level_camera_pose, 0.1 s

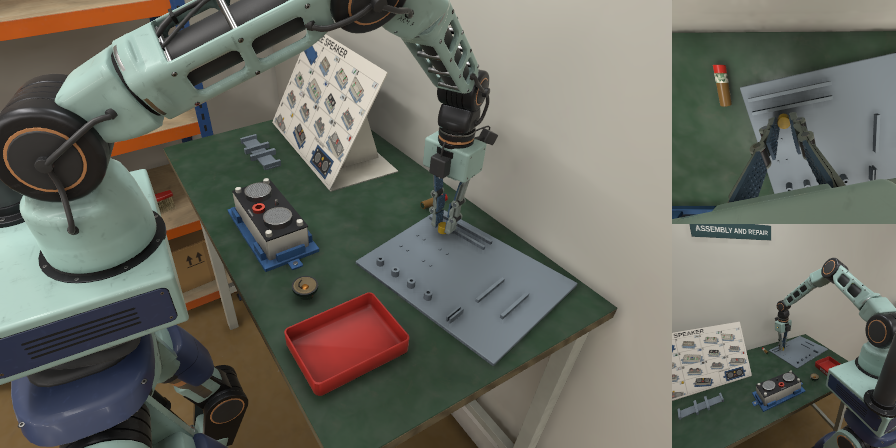R 202 589 756, 0 100 0, 69 0 -72, 20. Base. Camera 635, -2 62 79, 100 3 0
R550647439500600500569500428020 B500500500

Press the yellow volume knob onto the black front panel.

R544640440500600500569500428000
